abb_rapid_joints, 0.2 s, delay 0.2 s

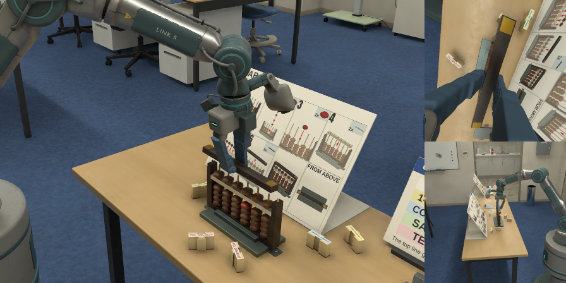R joints 31 33 81 6 61 46, 592 -306 167, 13 4 -99, 98 17 13, 22. Torso joints 46. Base. Camera 54 -1127 709, 44 78 -45, 87 -49 1
MoveAbsJ [30.7,33.0,81.0,6.4,60.6,46.3], vmax, fine, tool0;
g_MoveTo 21.5;
Set_torso [46.5];
Set_base [0.0,0.0,0.0];

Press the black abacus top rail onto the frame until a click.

MoveAbsJ [31.1,34.3,78.6,6.3,61.3,46.1], vmax, fine, tool0;
g_MoveTo 9.5;
Set_base [0.1,-0.2,0.0];
